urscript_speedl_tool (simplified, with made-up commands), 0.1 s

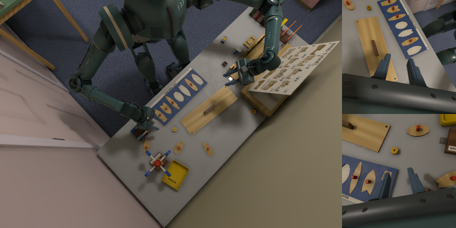R -78 1014 140, 57 80 -18, -31 1 -95, 38. L 265 895 340, -63 77 -8, -14 0 99, 38. Base. Camera 1827, -1 98 19, 100 1 0

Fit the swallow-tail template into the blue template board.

right: speedl(in_tool([-0.013, 0.272, -0.006, -0.71, -0.13, 0.99]), a=5)
right: rq_move(167)
left: speedl(in_tool([0.000, 0.000, 0.000, 0.00, 0.00, 0.00]), a=5)
left: rq_move(168)
set_base([0.000, 0.000, 0.00])
